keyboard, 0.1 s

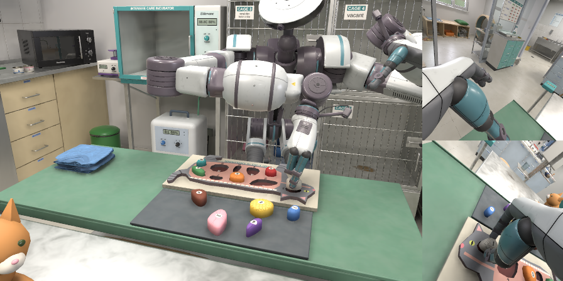R 230 413 859, -14 99 7, -42 0 -91, 12, tips 21 34 153, 23 78 155, 8 55 79. L 498 162 893, -49 66 -57, -73 5 69, 119, tips 21 13 152, 30 -130 154, 6 -130 154. Camera 473, 0 33 94, 100 0 0

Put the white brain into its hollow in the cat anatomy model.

R> d1 f2 x12
